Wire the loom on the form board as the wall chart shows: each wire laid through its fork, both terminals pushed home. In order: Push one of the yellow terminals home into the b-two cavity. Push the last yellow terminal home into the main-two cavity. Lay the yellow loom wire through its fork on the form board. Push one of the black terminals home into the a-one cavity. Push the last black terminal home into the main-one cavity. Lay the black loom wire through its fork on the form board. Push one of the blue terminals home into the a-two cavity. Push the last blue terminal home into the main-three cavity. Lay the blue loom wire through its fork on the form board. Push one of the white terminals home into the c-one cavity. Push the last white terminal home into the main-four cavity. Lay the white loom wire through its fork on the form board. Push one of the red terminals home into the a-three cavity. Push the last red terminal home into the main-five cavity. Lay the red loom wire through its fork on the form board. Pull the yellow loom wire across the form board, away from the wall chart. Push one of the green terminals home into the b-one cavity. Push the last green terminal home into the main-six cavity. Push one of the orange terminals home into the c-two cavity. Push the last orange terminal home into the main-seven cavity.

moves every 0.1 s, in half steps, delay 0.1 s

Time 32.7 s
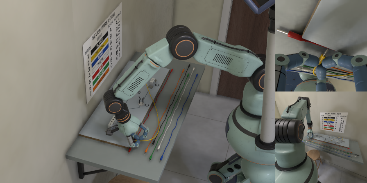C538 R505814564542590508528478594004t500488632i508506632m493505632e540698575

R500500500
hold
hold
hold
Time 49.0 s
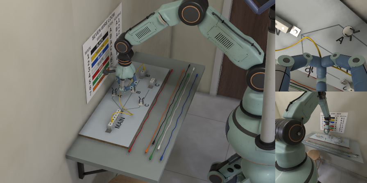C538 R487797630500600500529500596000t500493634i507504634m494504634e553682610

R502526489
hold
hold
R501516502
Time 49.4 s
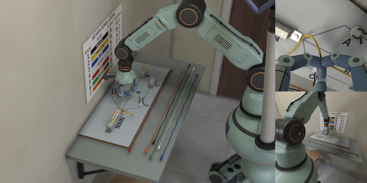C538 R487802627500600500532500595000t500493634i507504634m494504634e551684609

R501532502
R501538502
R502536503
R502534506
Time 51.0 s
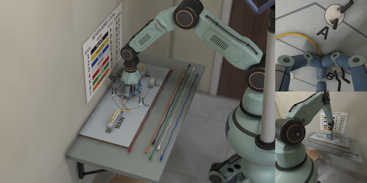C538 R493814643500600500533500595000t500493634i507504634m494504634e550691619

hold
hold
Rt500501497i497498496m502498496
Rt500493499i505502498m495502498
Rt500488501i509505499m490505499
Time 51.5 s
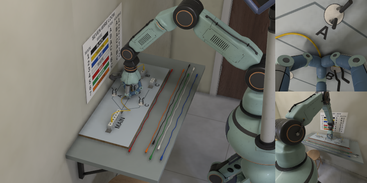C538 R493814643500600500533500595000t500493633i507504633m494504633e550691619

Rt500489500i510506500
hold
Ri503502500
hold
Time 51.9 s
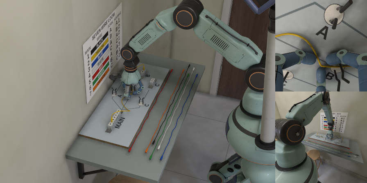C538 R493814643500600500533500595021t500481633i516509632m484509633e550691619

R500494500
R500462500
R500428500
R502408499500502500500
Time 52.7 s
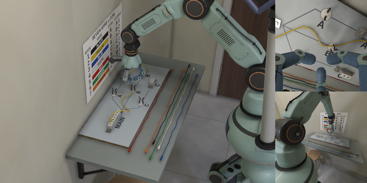C538 R493790643499600501545500589022t500481633i517510632m484509633e558678615

R499490498500570500500
R499498498500546500500
R500500500
hold
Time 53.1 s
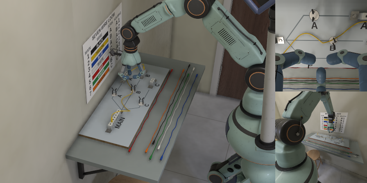C538 R493787643500600500575500566022t500481633i517510632m484509633e559676615

hold
R537500533500516500500t500501500m501499499
R574500565500532500500i499499500
R589500579500536500500
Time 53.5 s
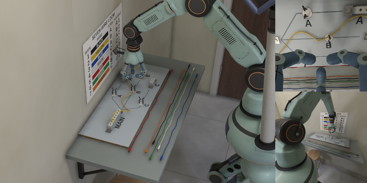C538 R498787648500600500581500559022t500481633i517510632m484509633e561675616

R588500578500536500500
R587500576502538499500
R586500574501536497500
R587500576499536498500
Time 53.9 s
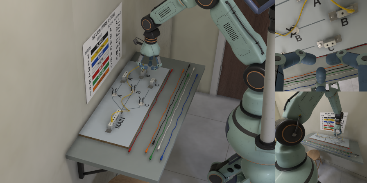C538 R518787665500600500594500534020t500482633i516509632m485509632e570671623

R587498576500536500500
R588498578502538499500
R586500574502536499500
R587502576502536499500
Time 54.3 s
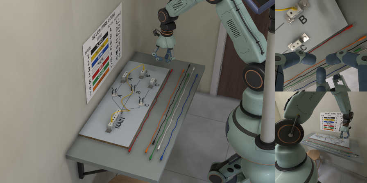C538 R537787682499600500600501506020t500482633i516509632m485509632e578669630

R588502578502536499500
R586502574501536497500
R582508572501534497500
R572530565502526499500
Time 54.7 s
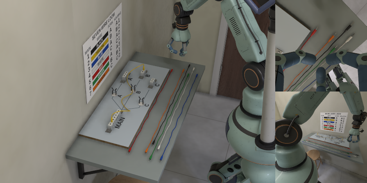C538 R556788699500600500598500479020t500482633i516509632m485509632e586670639

R564554558502518499500
R552578547500508500500
R541586538
R523556518
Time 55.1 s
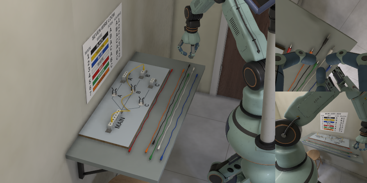C538 R569801711500600499595500467020t500482633i516509632m485509632e590678650

R506520505
hold
hold
R498526501502498499500
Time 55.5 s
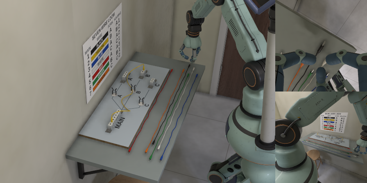C538 R571806713500600500595500468020t500482633i516509632m485509632e590683655

R498550501
R498548501500498500500
R498536501
R499526498
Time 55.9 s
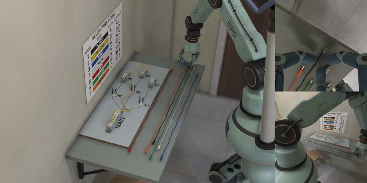C538 R571815713500600500595500469020t500482633i516509632m485509632e589688657

R499520498
R500512500
Rm500501500
hold
Rm499501501
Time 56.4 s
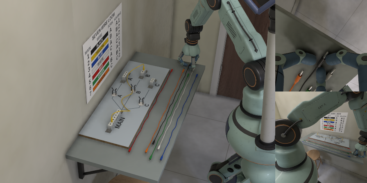C538 R570818713500600500595500469019t500482632i515509632m485509632e588690659

Rt500504501i496498501m503498501
hold
Rt500504501m504498501
Rt500504500i496498500m504498500
Rt500499500i496498500m504498500
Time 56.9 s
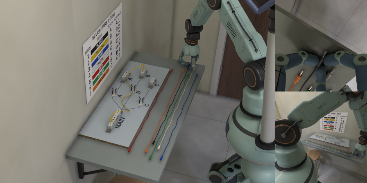C538 R570818713500600500595500469011t500486633i512507632m488507633e588690659

Ri501500500m504497500
Rt500501500i500499500m500499500
Rt500504498i498498498m502499498
Rt500506498i494497497m504498497
Rt500504499i496497498m503498498
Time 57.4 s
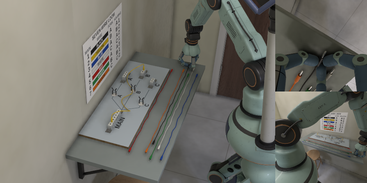C538 R570818713500600500595500469008t500487632i510506632m491506632e588690659

R499502498500498500500t500503499i498498499
R498490497499492498500m502497498
R494476492499484496500i499497499
R482474481498464490500
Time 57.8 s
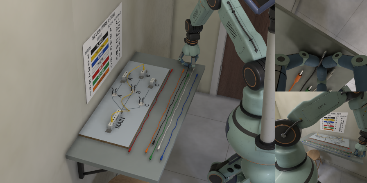C538 R570817713500600500596500472006t500488632i508506631m491506632e588690658

R471482472496444483500t500505498i497496498m504495497
R464490466495428479500
R463494460493420476500
R462494459490418475500
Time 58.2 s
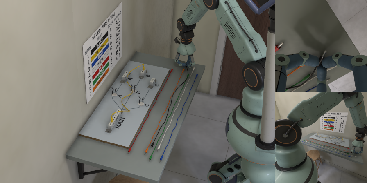C538 R565813707512599500599488511006t500488632i508506632m491506632e582687653

R460492460487418475500t500505497i497495497m504495496
R460492460482420474500
R460494460479424473500
R463500465480432478500
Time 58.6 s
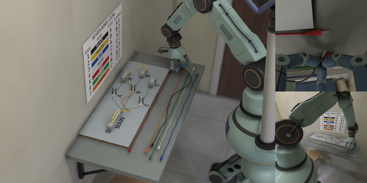C538 R557811698530595504568476569006t500488632i508506632m491506632e572689647

R466506472482444481500
R474514487489466488500
R479520495495484493500
R481514501
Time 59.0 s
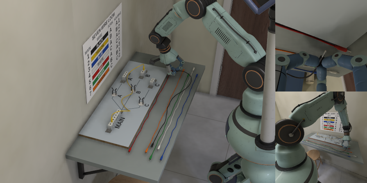C538 R550812692541591508531478593006t500488632i508506632m491506632e565693643

R481504504498498501500t500504498i499496498m502495497
R482498503499498506500t500503498i500496499
R484494501499498513500m501496498
R483490500497496524500i500496498m502496497
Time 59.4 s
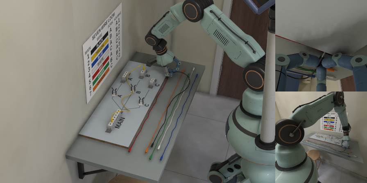C538 R546814692541591508527479594006t500488633i508506632m491506632e563696643

R484490501494492533500t500506496i499495497
R489488505489490537500i496499497m503496497
R491486508489490537500i496500498m504495497
R491488511491490533500
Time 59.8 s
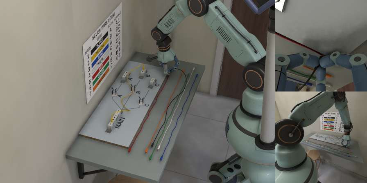C538 R542812692519598505526490596004t500488632i507502630m490505632e569688643

R489486512494492526500i499500500m504496497
R493466507496496515500t500502498i502501501m502497498
R497448502m503497498
R500462500t500502499i500500499
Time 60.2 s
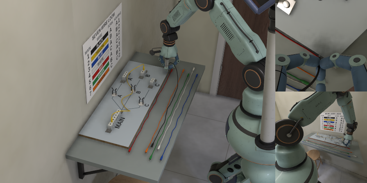C538 R540807695501600501521499598003t500489632i505503630m490505632e575683644

Ri500500501m504499498
R500500500m503499499
Rm503499498
Rt500503499i498499499m504498498
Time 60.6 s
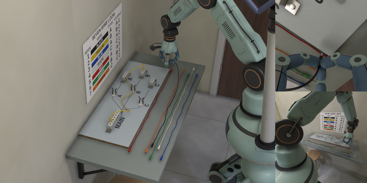C538 R540802695500600500521499598003t500489632i507504631m491505632e576681643

R499492498m504497497
R488456496
R476420490500498500500
R466414482501490502500
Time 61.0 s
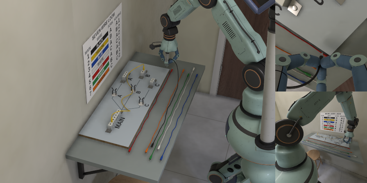C538 R539798694500600501521499598003t500490632i507504631m492506632e576679641

R456426479501478502500t500503498i497498498m505496496
R442452472501460502500t500504498
R426476464502442503500m506496496
R416490456503428505500i496498497
